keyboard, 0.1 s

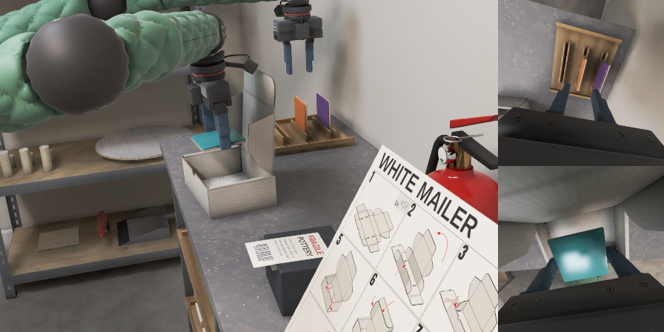R -92 403 1241, 4 100 2, 34 0 -94, 90. L 100 350 1577, -1 100 0, 98 1 22, 40. Base. Camera 1331, -3 36 93, 100 7 0

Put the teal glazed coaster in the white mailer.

R> d1 f1 s1 x10
